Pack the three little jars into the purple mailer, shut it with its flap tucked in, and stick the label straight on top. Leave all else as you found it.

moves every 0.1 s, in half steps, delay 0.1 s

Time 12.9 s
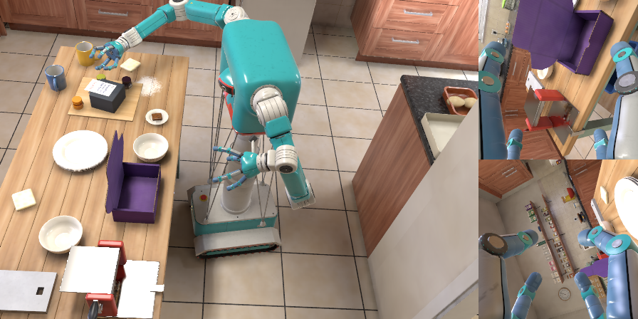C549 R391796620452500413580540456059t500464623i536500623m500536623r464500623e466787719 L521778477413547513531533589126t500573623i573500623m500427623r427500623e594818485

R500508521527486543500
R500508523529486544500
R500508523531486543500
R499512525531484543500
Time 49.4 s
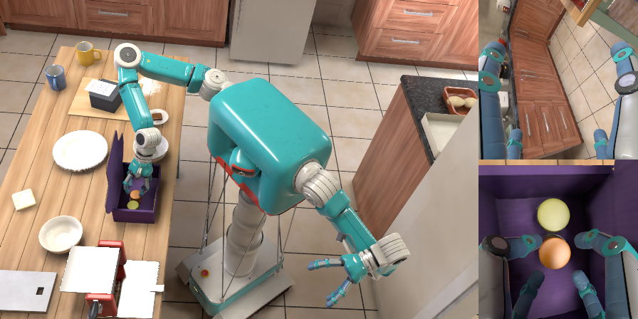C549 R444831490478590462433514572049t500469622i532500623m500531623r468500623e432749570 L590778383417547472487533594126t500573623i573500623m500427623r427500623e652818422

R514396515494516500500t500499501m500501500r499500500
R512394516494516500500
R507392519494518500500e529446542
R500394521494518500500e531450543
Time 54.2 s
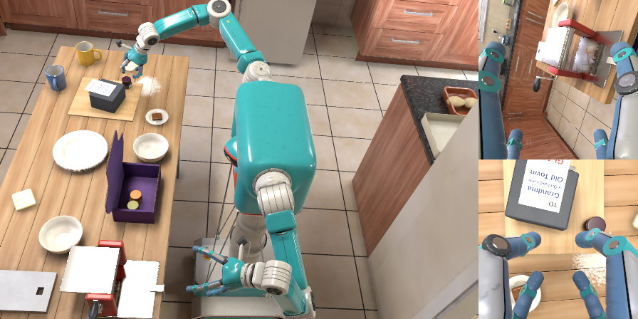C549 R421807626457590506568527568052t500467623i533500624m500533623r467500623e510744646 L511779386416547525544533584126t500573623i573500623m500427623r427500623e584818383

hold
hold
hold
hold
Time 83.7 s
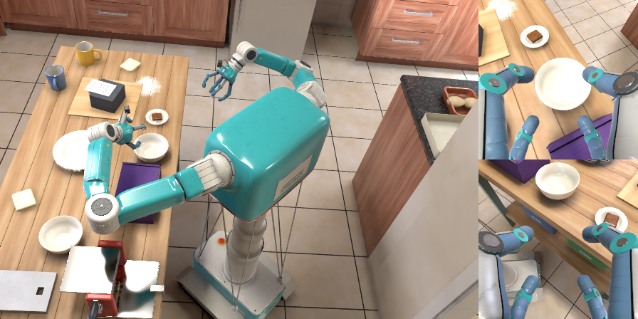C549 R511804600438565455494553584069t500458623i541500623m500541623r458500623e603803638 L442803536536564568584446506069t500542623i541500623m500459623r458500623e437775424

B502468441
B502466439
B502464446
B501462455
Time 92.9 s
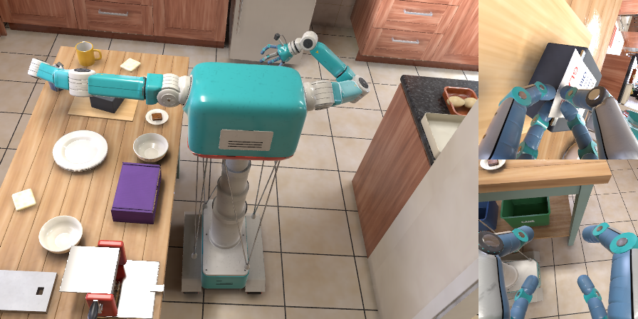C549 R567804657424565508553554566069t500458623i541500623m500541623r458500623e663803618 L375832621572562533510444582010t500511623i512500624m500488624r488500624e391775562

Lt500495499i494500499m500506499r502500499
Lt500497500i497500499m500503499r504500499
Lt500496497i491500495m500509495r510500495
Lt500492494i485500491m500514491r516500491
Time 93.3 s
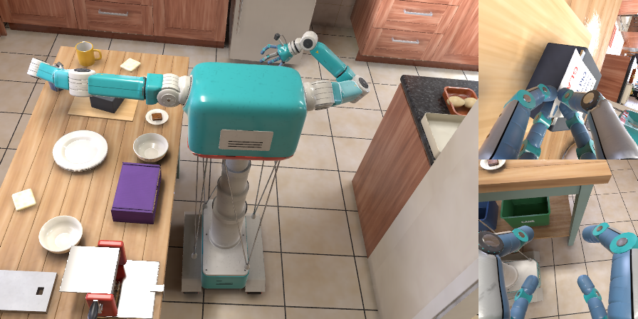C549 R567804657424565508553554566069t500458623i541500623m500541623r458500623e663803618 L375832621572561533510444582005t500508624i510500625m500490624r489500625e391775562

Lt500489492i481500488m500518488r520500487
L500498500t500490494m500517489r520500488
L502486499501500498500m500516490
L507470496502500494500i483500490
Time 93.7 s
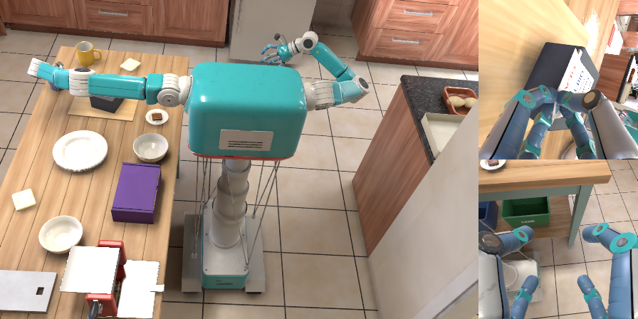C549 R567804657424565508553554566069t500458623i541500623m500541623r458500623e663803618 L375831621572561533510444582000t500506621i508500623m500493622r491500624e391775562

L512456495504500493500r517500490
L516450494505500491500t500493497i487500493m500512493r514500492
L521446494506500487500t500495497i490500494m500510494r511500493
L523442492509500484500m500510495
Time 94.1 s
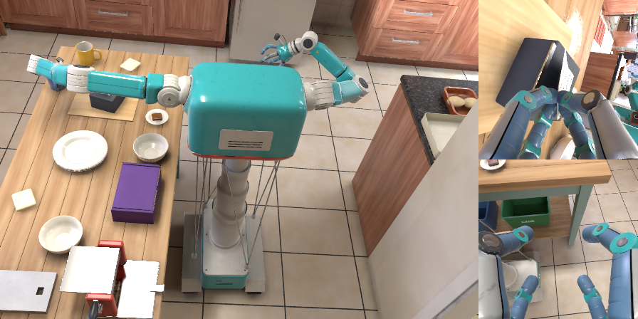C549 R567804657424565508553554566069t500458623i541500623m500541623r458500623e663803618 L378822620576555535506441580000t500506622i507500623m500493622r493500623e391769559

L526440495509502484500
L533446501506504485500t500494497
L549468525503508490500
L564490550499510498500
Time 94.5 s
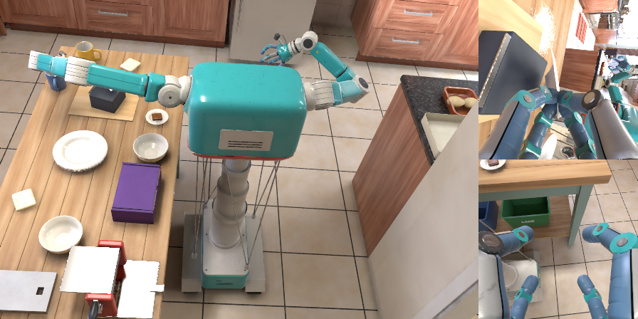C549 R567804657424565508553554566069t500458623i541500623m500541623r458500623e663803618 L385810620582545536501437577000t500506622i508500623m500493622r493500623e393759558

L573500563498510501500
L577500564499508504500
L580498563502506507500t500493496i487501493m500512493r514500492
L582496562502504509500t500491495i486501492m500514492r516500491
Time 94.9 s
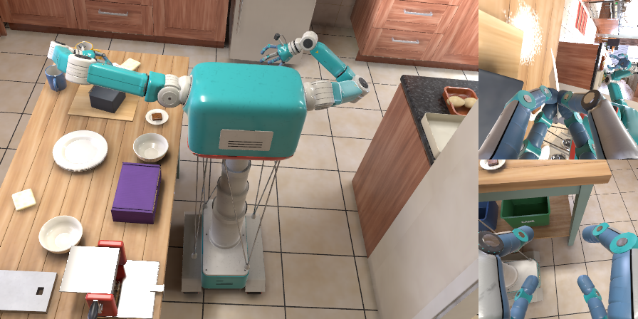C549 R567804657424565508553554566069t500458623i541500623m500541623r458500623e663803618 L402810633584546529507438578000t500506622i508500623m500493622r493500623e393759560

L585496558501504511500t500491494i485501491m500514491r516500490
L587494553503504511500i485501491
L588488547506502514500i485501491
L592486542508502517500i485501491
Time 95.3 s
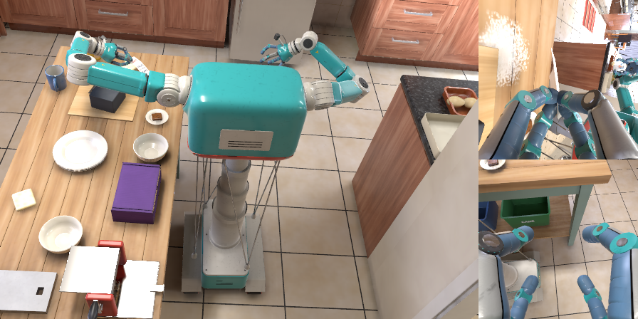C549 R567804657424565508553554566069t500458623i541500623m500541623r458500623e663803618 L421810645581553527516437576000t500506621i507500623m500493622r493500623e392760562

L596482536509500519500
L597482533510500522500
L597482526514498525500
L599482525515498525500
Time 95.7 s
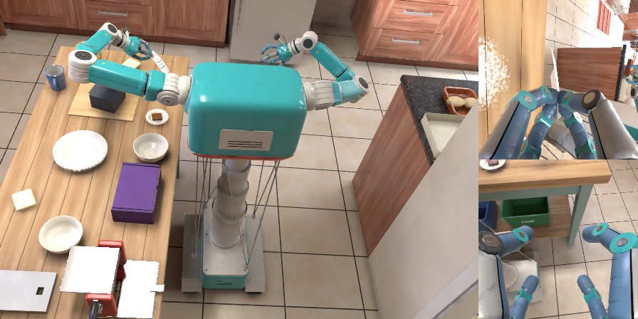C549 R567804657424565508553554566069t500458623i541500623m500541623r458500623e663803618 L442807653572563530526435572000t500506621i507500623m500493622r493500623e393760566

L601480525517496522500i486501491
L598482529516496515500
L598484529515498513500t500493496i488501493m499512493r514500492
L598484529514498508500t500494497i491501495m499509495r511500493
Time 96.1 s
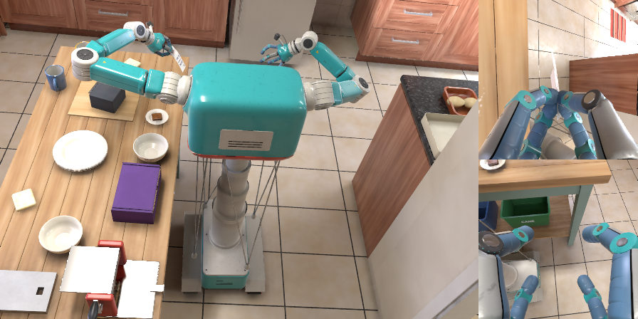C549 R567804657424565508553554566069t500458623i541500623m500541623r458500623e663803618 L463804659561568540535432564000t500506621i507500623m500493622r493500623e393763574

L598482529513496506500i491501495m499509495
L598480527512496503500i490502495m499509495
L599480525510498503500i490502494
L598480522510498501500i490502494
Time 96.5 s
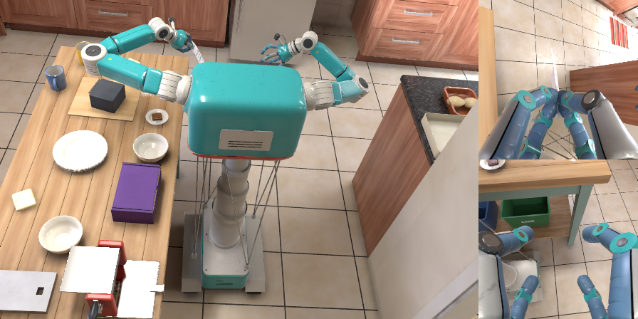C549 R567804657424565508553554566069t500458623i541500623m500541623r458500623e663803618 L485800665558567547537427558000t500506622i508500623m500493622r493500623e397772592

L596480522511498499500i490502494
L598478520509500496500i490502495m499509495
L599476519510500495500i490502495m499509495e564516579
L591478516510500495500t500493496i490502495m499509495
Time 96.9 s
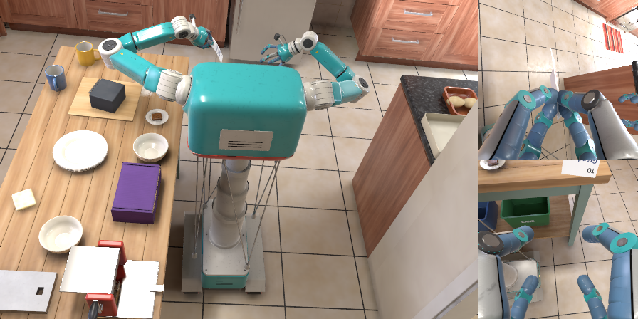C549 R567804657424565508553554566069t500458623i541500623m500541623r458500623e663803618 L507796670559563552536423553000t500506622i508500623m500493622r493500623e409779612

L556486508507500498500i490502495m499509495
L519494499i490502495m499509495
Li490502495m499509495
Li490502495m499509495
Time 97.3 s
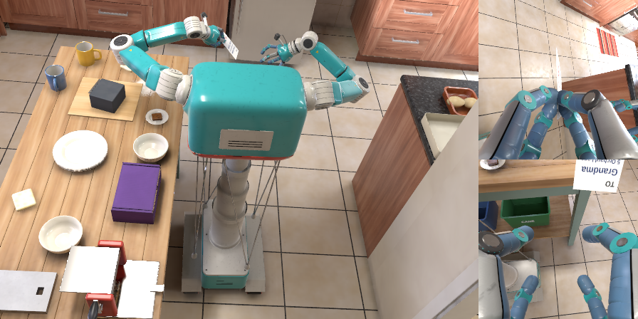C549 R567804657424565508553554566069t500458623i541500623m500541623r458500623e663802618 L517794671559560554535420550000t500506622i508500623m500493622r493500623e418780621

Li490502495m499509495 B499500501
Li490503495m499509495 B495500508
Li490503494m499509495 B487500522
L498496493i490503494m499509495 B478500538
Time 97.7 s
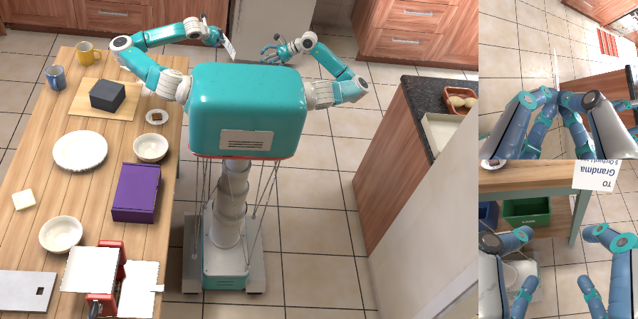C549 R566804656424565507552554566069t500458623i541500623m500541623r458500623e662802618 L515794670559560555534421550000t500506622i508500623m500493622r493500623e418780620

R498494491 Li490503495m499509495 B470500550
Li491503495m499509495 B463501563
R498498499 L498498499i491503495m499509495 B459502574
L498498499i490503495m499509495 B457502583
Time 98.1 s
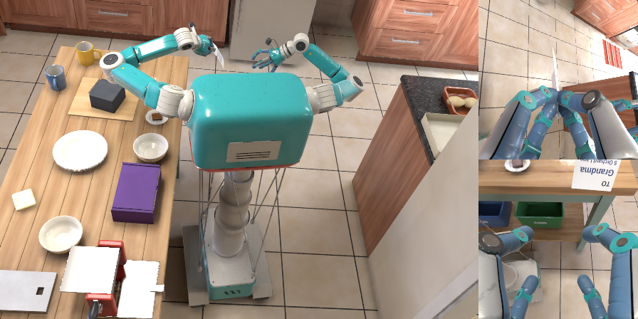C549 R556804644424565497543554573069t500458623i541500623m500541623r458500623e657802620 L504794651551559562527420554000t500506622i508500623m500493622r493500623e414780592

L499496498i491503495m499509495 B458503588
R500498500 Li491503495m499509495 B460504590
Li490503495m499509495 B465506587
Li491503495m499509495 B471507578
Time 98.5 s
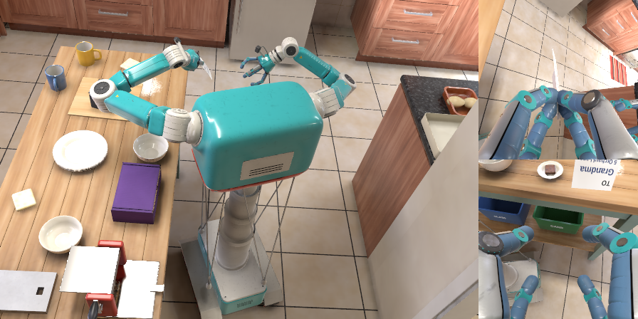C549 R544804628425565485530554579069t500458623i541500623m500541623r458500623e648803621 L492794626540559570518420558000t500506622i508500623m500493622r493500623e413780552

Li491503495m499509495 B480508565
Li491503495m499509495 B490510548
L499500504i491503494m499509495 B498510534
R499500504 L499500504i491503494m499509495 B502511524
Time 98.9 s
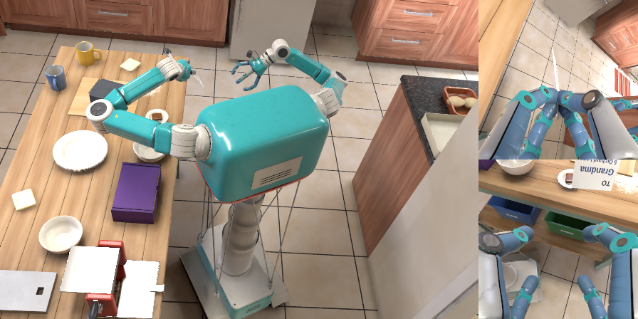C549 R536804620428565476520553582069t500458623i541500623m500541623r458500623e640803625 L484793611531559574511420559000t500506622i508500623m500493622r493500623e415780526

Li491503495m499509495 B502511522
L504496499i491504495m499509495 B501512524
Li491504495m499508495 B500513533
Li491504495m499508495 B500514541
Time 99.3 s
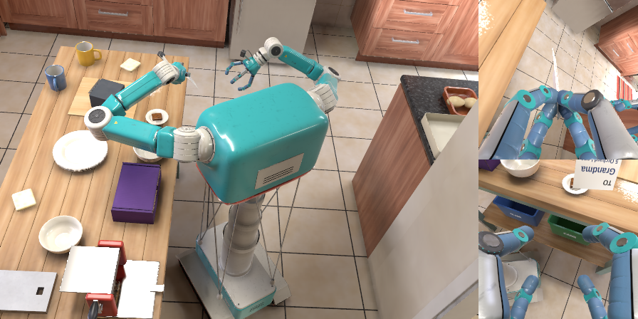C549 R530804619429565471515554583069t500458623i541500623m500541623r458500623e633803631 L478794607526559576506420560000t500506622i508500623m500493622r493500623e416780517

L498498499i491504495m499508495 B500515550
Li491504495m499509495 B500516557
L499498498t500493495i491504495m499509495 B499517562
Li491504495m499508495 B499519565
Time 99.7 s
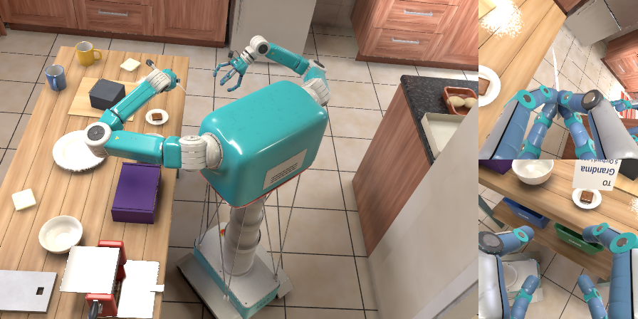C549 R516804615435565461502554584069t500458623i541500623m500541623r458500623e618803641 L467794595514560579497420560000t500506622i508500623m500493622r493500623e419780499

R501498498 Li491504496m499508496 B498521572
Li491504496m499508496 B498523575
L501498498i491504496m499508496 B497525580
Li491504495m499509495 B497527580
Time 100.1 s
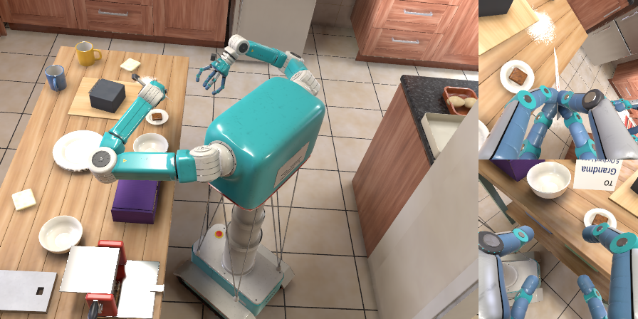C549 R499804605444564448484554583069t500458623i541500623m500541623r458500623e594803652 L455794576497560580485420559000t500506621i508500623m500493622r493500623e428780473

R500498500 Li491504495m499509495 B497530582
Li491504495m499509495 B497532583
Li492504495m499508495 B497535577
Li492504495m499508495 B496538576
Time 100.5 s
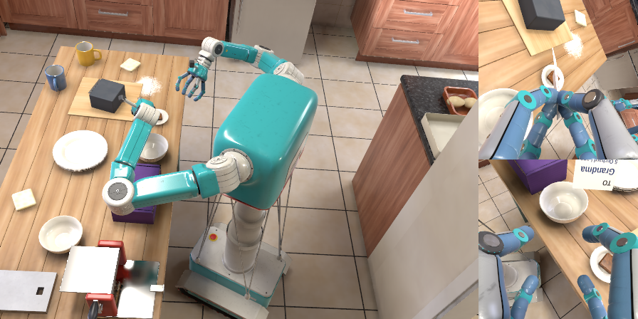C549 R481804590459565436464554576069t500458623i541500623m500541623r458500623e561803659 L445794551478559577471420553000t500506621i508500623m500493622r493500623e445780444

R502496499 Li492504496m499508496 B496541571
Li492504496m499508496 B496544567
Li492504496m499508496 B495546570
Li491504496m499508496 B495549565
